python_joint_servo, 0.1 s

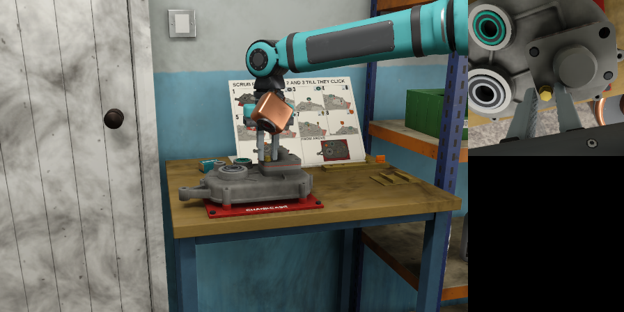R joints -19 6 93 0 81 -135, 683 212 116, 1 1 -100, -45 -90 -1, 22. Camera -39 819 360, 79 -56 -25, -58 -81 -2
arm.servo_j([-0.326, 0.098, 1.619, 0.006, 1.414, -2.354])
arm.gripper.move(0.022)

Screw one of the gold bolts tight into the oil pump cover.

arm.servo_j([-0.326, 0.099, 1.616, 0.006, 1.416, -2.354])
arm.gripper.move(0.000)
